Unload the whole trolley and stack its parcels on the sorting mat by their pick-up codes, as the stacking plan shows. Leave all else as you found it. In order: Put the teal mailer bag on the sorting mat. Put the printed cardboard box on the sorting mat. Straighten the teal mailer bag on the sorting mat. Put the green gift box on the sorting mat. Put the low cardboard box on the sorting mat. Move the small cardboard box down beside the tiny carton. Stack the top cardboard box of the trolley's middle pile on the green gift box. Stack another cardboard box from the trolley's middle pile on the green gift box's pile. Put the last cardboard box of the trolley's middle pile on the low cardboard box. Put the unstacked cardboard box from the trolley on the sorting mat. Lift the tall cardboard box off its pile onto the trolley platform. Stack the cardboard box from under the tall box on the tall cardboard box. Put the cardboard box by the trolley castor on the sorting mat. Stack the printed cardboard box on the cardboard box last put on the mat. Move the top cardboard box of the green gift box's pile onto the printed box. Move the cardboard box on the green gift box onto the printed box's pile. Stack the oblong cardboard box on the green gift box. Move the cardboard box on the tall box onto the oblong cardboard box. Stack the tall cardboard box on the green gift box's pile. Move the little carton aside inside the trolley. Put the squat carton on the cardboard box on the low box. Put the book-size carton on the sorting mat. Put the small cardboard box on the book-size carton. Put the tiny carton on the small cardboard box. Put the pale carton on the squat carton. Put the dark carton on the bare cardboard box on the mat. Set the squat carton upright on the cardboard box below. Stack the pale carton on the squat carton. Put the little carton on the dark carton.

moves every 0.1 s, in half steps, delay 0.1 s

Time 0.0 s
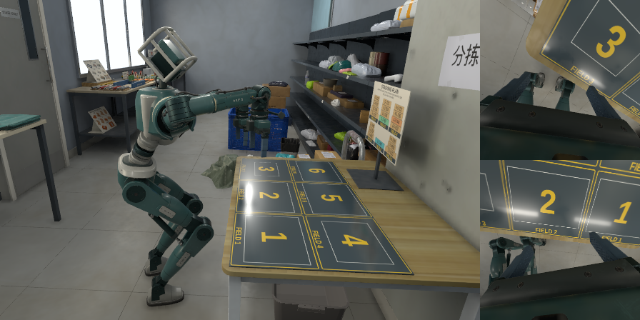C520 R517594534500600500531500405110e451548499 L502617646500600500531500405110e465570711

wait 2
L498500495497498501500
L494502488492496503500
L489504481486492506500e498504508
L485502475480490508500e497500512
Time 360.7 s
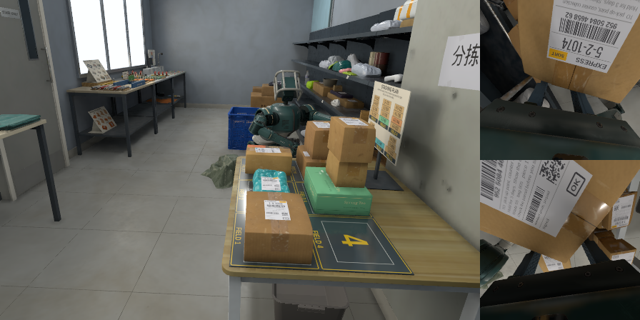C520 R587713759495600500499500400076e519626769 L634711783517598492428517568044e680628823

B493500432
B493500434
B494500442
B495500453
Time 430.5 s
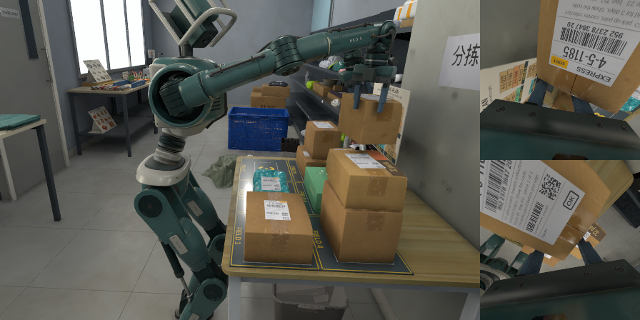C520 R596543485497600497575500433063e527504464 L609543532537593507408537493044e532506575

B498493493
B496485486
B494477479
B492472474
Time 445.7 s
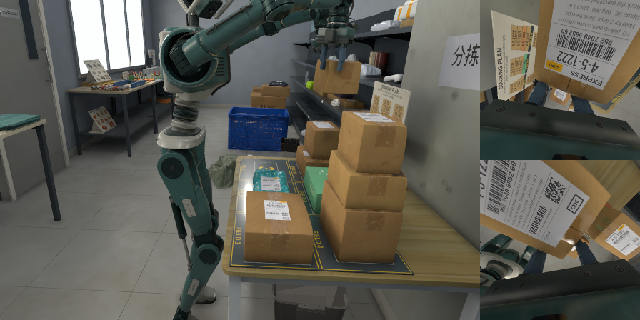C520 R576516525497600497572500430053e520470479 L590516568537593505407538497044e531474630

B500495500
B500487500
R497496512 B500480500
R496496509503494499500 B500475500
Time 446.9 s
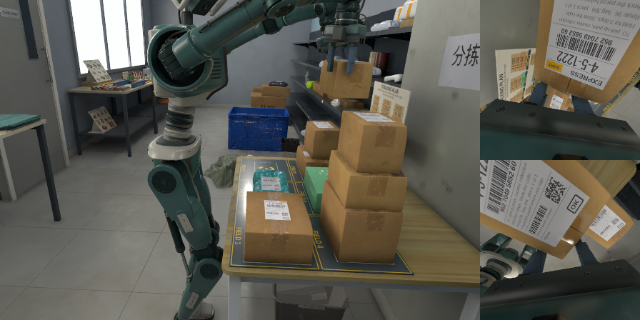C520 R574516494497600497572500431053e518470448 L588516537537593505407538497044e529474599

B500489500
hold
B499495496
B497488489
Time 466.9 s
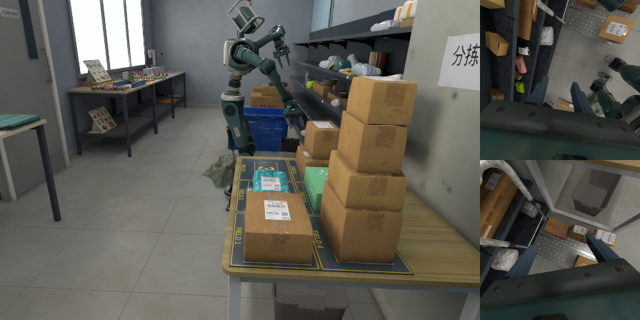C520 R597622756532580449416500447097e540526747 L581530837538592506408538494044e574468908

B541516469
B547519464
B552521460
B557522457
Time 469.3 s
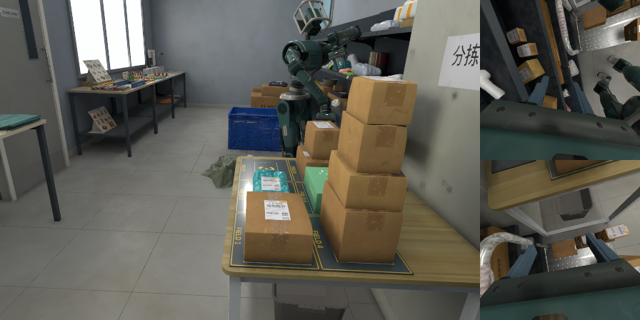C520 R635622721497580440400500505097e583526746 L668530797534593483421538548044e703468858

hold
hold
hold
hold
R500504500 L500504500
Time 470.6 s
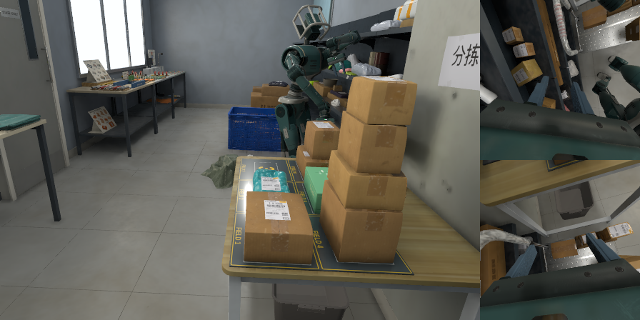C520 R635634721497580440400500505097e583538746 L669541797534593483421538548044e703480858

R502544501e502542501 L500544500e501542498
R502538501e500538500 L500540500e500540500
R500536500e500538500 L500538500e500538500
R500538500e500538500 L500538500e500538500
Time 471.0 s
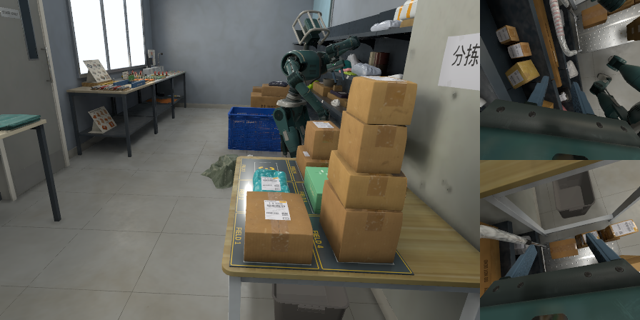C520 R635643722497580440400500505097e583547746 L669551797534593483421538548044e703489858

R500540500e500540500 L500540500e500540500
R500538500e500538500 L500538500e499540502
R500538500e498540499 L500538500e499540502
R500542500e500544500 L500542500e500542500
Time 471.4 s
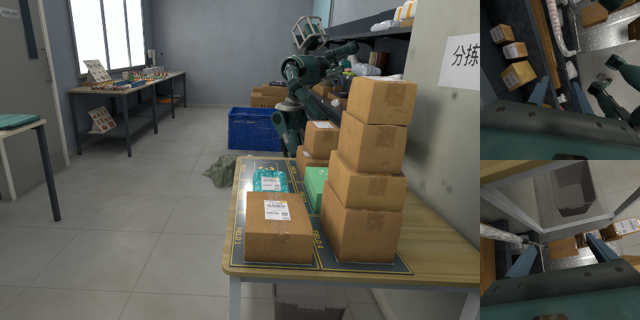C520 R635652721497580440400500505097e583556746 L669560797534593483421538548044e703498858

R500546500e500544500 L500544500e501542498
R500542500e500542500 L500542500e500542500
R500540500e500540500 L500542500e500542500
R500542500e500542500 L500542500e500542500
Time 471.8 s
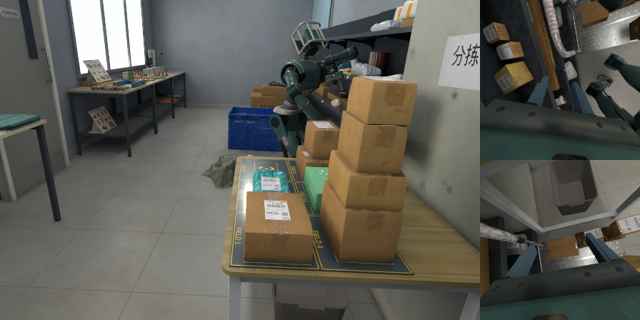C520 R635661722497580440400500505097e583565746 L669569797534593483421538548044e703507858

R500540500e500542500 L500540500e500540500
R500538500e500540500 L500538500e500540500
R500538500e500538500 L500538500e500540500
R500540500e500540500 L500540500e500540500
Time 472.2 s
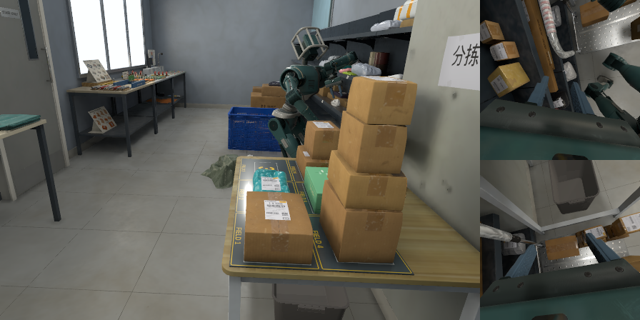C520 R635669722497580440400500505097e583572746 L669577797534593483421538548044e703514858

R500540500e500540500 L500540500e500540500
R500542500e500542500 L500542500e500540500
R500542500e500542500 L500542500e500540500
R500540500e500540500 L500538500e500540500
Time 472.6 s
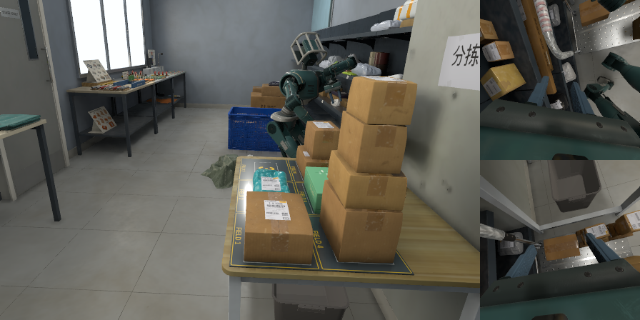C520 R635678722497580440400500505097e583581746 L669586797534593483421538548044e703523858

R500538500e500538500 L500538500e500540500
R500536500e500538500 L500538500e500540500
R500540500e500540500 L500542500e500540500
R500540500e500540500 L500540500e500540500
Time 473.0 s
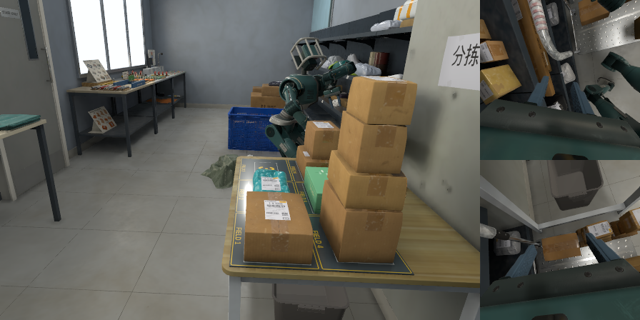C520 R635688722497580440400500505097e583591746 L669595797534593483421538548044e703534858

R500542500e500542500 L500540500e500540500
R500542500e500542500 L500540500e500540500
R500538500e500540500 L500538500e500540500
R500536500e500538500 L500538500e500538500
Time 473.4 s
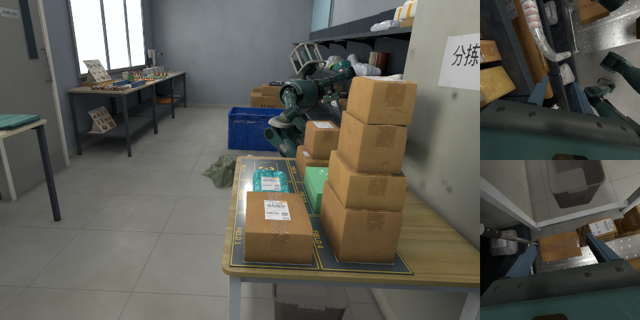C520 R635697722497580440400500505097e583600746 L669604797534593483421538548044e703543858

R500538500e500538500 L500538500e500538500
R500538500e500538500 L500538500e500538500
R500540500e500540500 L500540500e500540500
R500538500e500538500 L500538500e500540500
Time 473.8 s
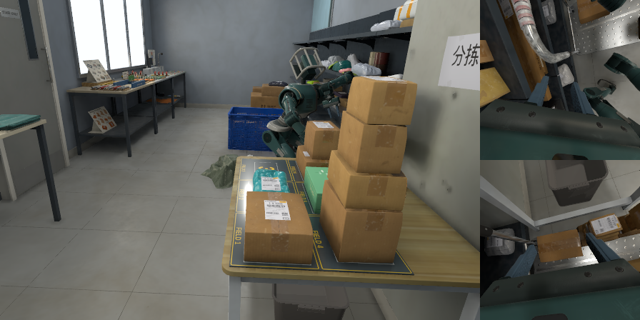C520 R635705722497580440400500505097e583609746 L669613797534593483421538548044e703551858

R500540500e500540500 L500540500e500540500
R500540500e500540500 L500540500e500540500
R500542500e500540500 L500540500e500540500
R500538500e500540500 L500538500e500540500
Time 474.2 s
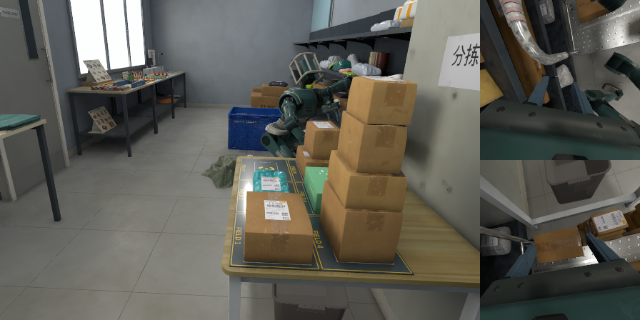C520 R635714722497580440400500505097e583617746 L669622797534593483421538548044e703560858

R500534500e498538499 L500536500e499538502
R500528500e496532498 L500528500e498534504
R500522500e496526498 L500520500e499526502
R500516500e498516499 L500514500e500516500
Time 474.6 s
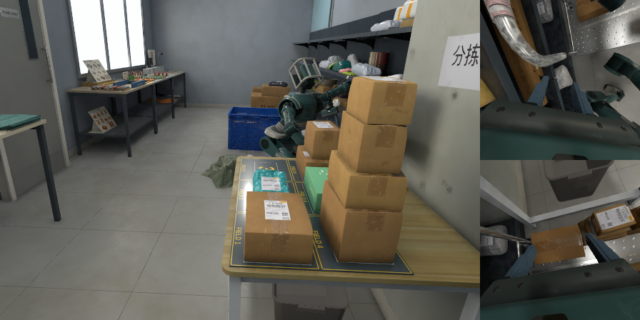C520 R635721722497580440400500505097e583625746 L669629797534593483421538548044e703567858

Re500508500 L500510500
hold
hold
hold
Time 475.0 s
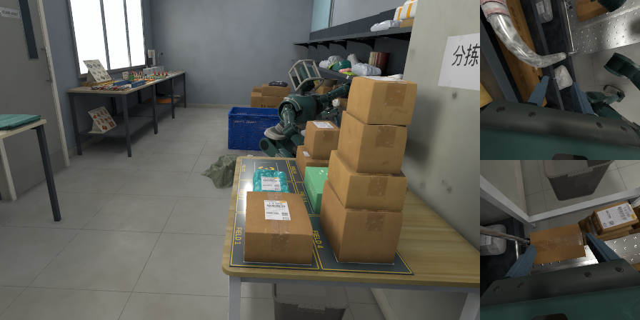C520 R635722722497580440400500505097e583626746 L669630797534593483421538548044e703568858

R500506500 L500504500
R500518500e500516500 L500516500e500514500
R500532500e500532500 L500532500e500532500
R500546500e500544500 L500546500e500544500
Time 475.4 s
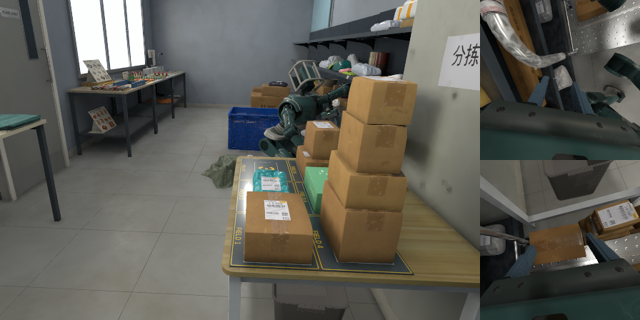C520 R635726721497580440400500505097e583629746 L669634797534593483421538548044e703572858

R500552500e504548502 L500552500e501548498
R500550500e504546502 L500550500e501546498
R500544500e500542500 L500544500e500542500
R500540500e500542500 L500542500e500542500
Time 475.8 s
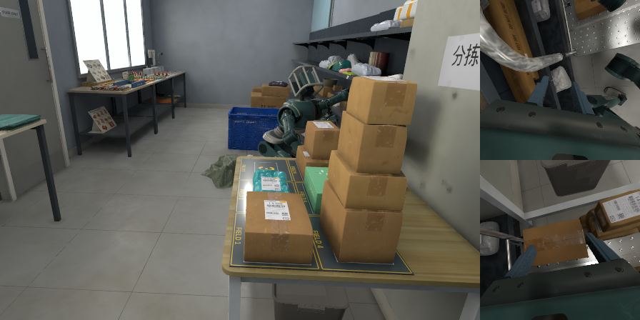C520 R635736721497580440400500505097e584637746 L669643797534593483421538548044e703579858

R500536500e498538499 L500536500e499540502
R500524500e494528499 L500522500e499530502
hold
R500500500
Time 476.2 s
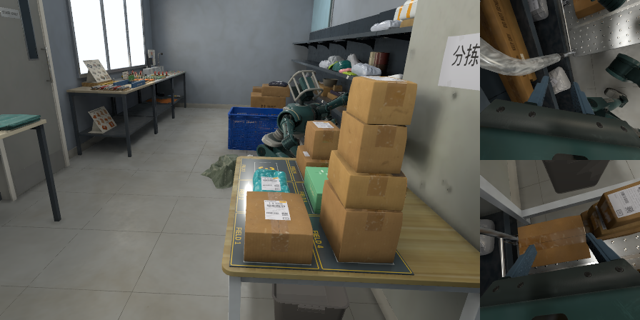C520 R635742721497580440400500505097e583645746 L669650797534593483421538548044e703588858

hold
hold
hold
R501500503 L500490500
L500476500
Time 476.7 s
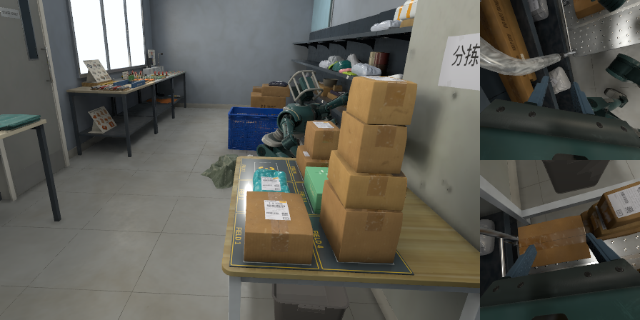C520 R635742721497580440400500505097e583645746 L669649797534593483421538548044e703587858

R503502504 L500456500
R505502504500498500500 L500442500
R505500504 L500436500
R505500504 L502440501
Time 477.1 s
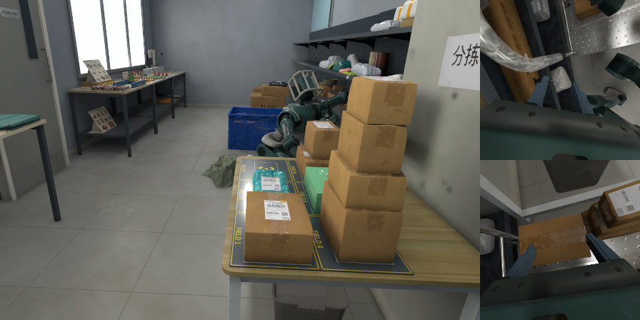C520 R635742722498580440400500504097e583645746 L669641797534593483421538548044e702585860

R505502504 L502454501
R503502504 L500470500e489484508
L498484499
hold
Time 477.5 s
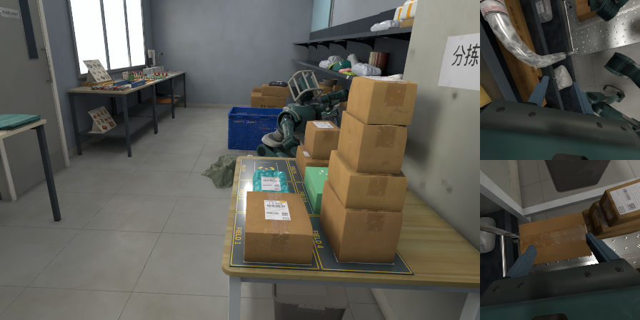C520 R636742723498580440400500504097e584646746 L669630797534593483421538548044e700581862

hold
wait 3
R498500499
hold
hold
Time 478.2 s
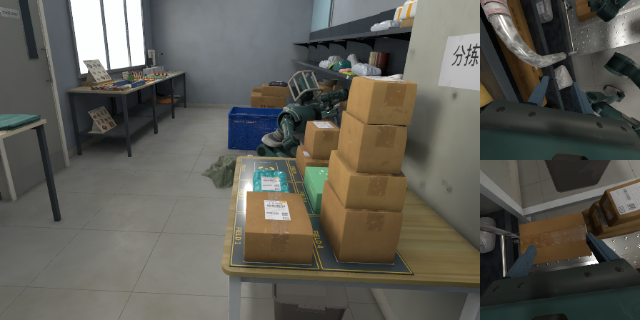C520 R636742723498580440400500504097e583646746 L668630797534593483421538548044e700580862

hold
R499504488
R500510473
R498516457
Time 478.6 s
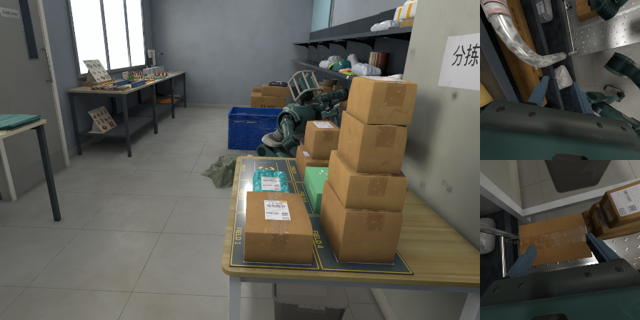C520 R636743720498580440400500504097e584646746 L668630797534593483421538548044e700581862

R499522442
R499526428e520508501
R499528420500502500500
R500530418
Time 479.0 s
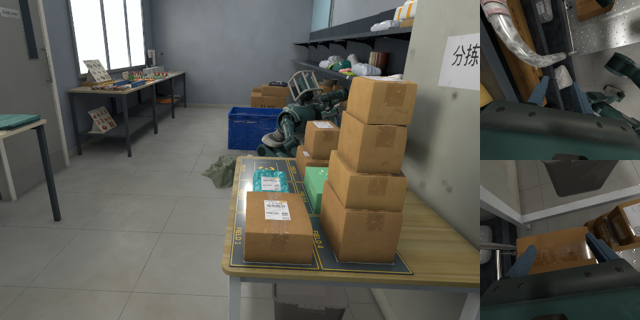C520 R635749705497580440400500504097e587648747 L668630797534593483421538548044e700581862

R499532420
R499540428
R498548444
R500556462498500499500
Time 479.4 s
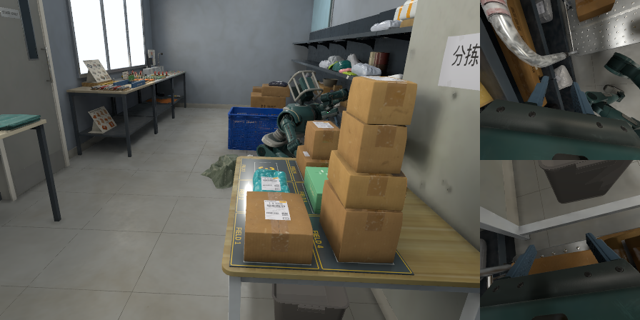C520 R635756691497580440400500505097e593653748 L668630797534593483421538548044e700581862

R501556480
R501546494
R500532500
R500518513e512508508
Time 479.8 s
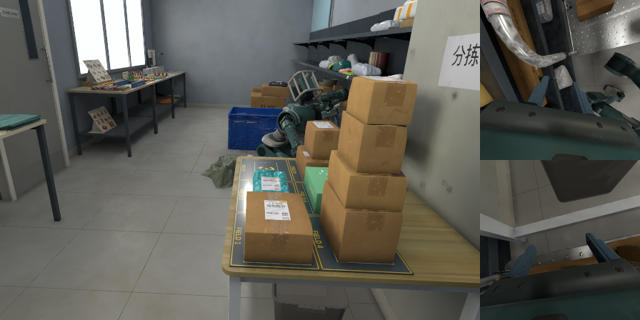C520 R635767687497579439400500505097e602666755 L668630797534593483421538548044e700581862

R500506527
R501500529
R500502531
R503500539
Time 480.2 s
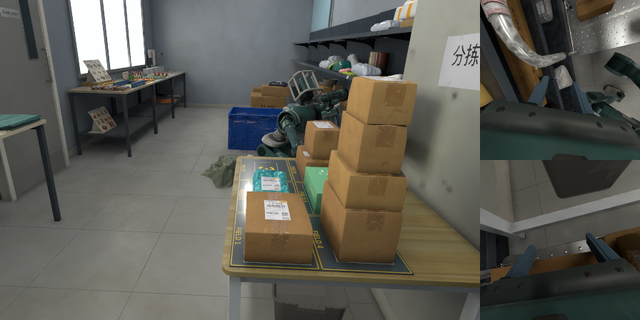C520 R635768692497579439400500505097e601664754 L669630797534593483421538548044e700580862

R503500553
R503500559
R503502559 L499500497
R502502556e495494496
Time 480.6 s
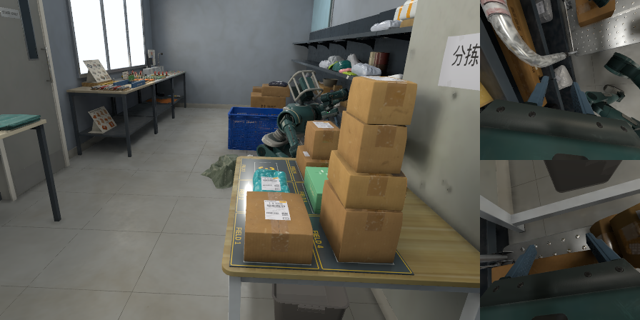C520 R636768703497579439400500505097e598662753 L668630797534593483421538548044e700580862

R503504559502500501500 L500500500
R504504557
R503504559
R502504561
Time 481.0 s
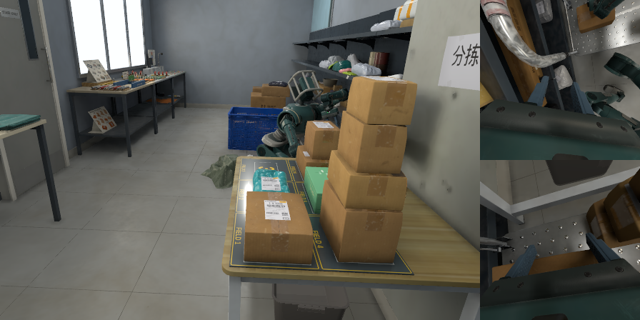C520 R637768715497579439400500505097e596661752 L668630797534593483421538548044e700580862

R501506558
R502506556
R504506557502498501500e510504503
R512506548502486501500
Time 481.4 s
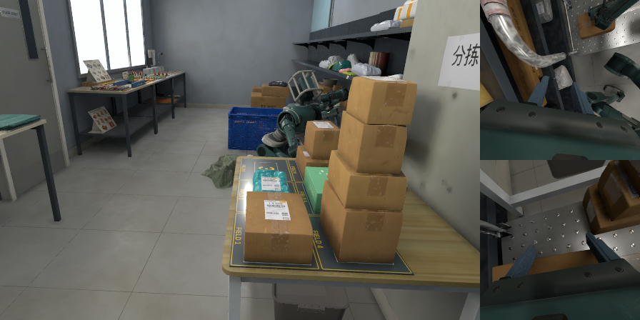C520 R637768727497579439400501505097e595662752 L668630797534593483421538548044e700580862

R522506533501474503500
R524504529501466503500
R525506532501464503500
R523504531501464503500e486506502
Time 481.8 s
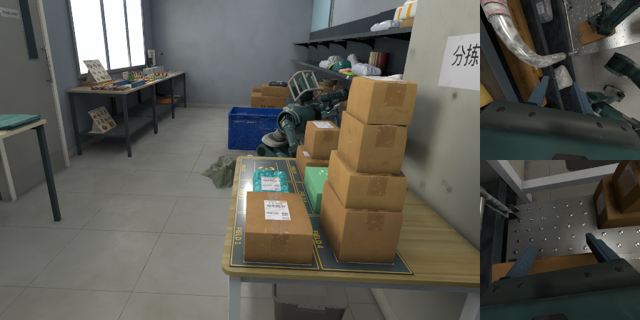C520 R642768735509579440401501487097e596662752 L668630797534593483421538548044e700581862

R520504532501464503500
R518504531501466503500
R517506533501466503500
R515506534501464503500
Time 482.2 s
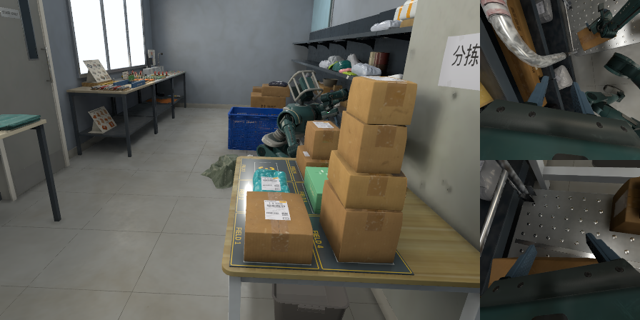C520 R647768741523579444407500462097e594663752 L668630797534593483421538548044e700581862

R509504536501466503500
R506504529501472503500e486504502
R505504518499478502500e486506502
R510504503
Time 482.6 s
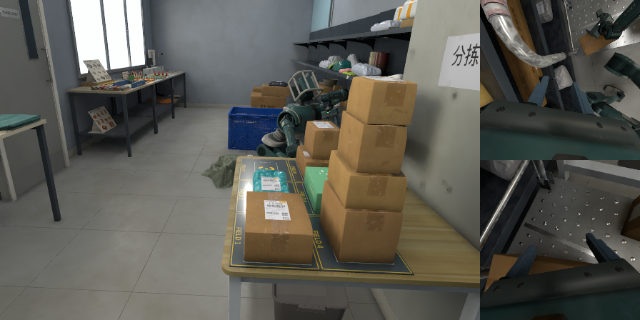C520 R649768748536579451419500442097e591663752 L668630797534593483421538548044e700581862

R513504486
R512504484
L500500500
hold
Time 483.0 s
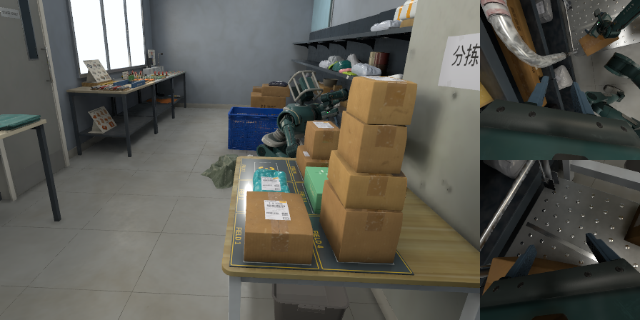C520 R651768746536580451420500440097e592663752 L668630796534593483421538548044e700581862

hold
R500486500500498500495
R501470503
R504450506501498503495
R508436511502494505500
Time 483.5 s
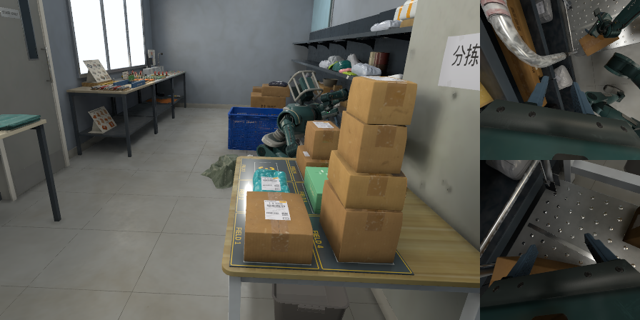C520 R652765746536580452420500439092e591661751 L668630796534593483421538548044e700581862

R515422519504490506495e493446479
R520418527505488509500e501442480
R526414533506484512495
R527416535506482514500e494456488
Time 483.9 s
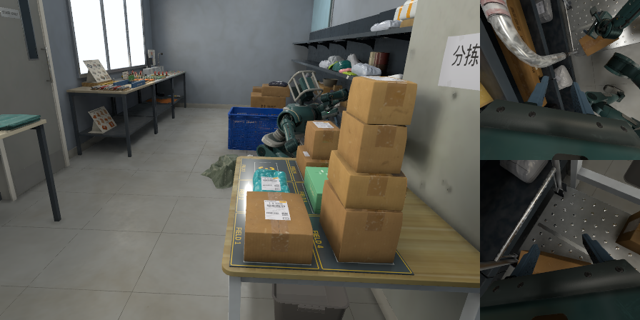C520 R655749750536582456425497434083e589650747 L668630796534593483421538548044e700581862

R529416536506480514496
R529416536507480512500
R529416536507482512500
R529414536506482514500
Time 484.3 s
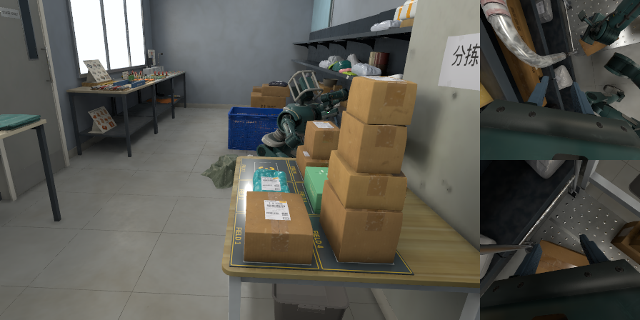C520 R661730758533588465435494424074e588640745 L668630796534593483421538548044e700581862

R527418535506482514500e527444495
R527416535506482514500
R525426532507484512500
R522434528506486512500
